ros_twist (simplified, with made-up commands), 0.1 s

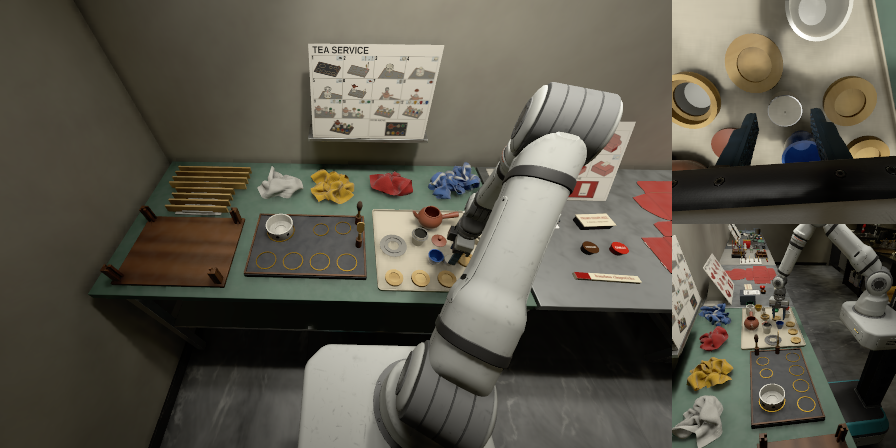R 494 -222 50, -1 0 -100, -94 34 1, 51. Base. Camera 0 152 806, 63 1 -78, 2 -100 0

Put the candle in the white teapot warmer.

twist: {linear: {x: 0.002, y: 0.000, z: -0.012}, angular: {x: 0.00, y: 0.00, z: 0.00}}
gripper: {position: 0.051}
cmd_vel: {linear: {x: 0.000, y: 0.000}, angular: {z: 0.00}}
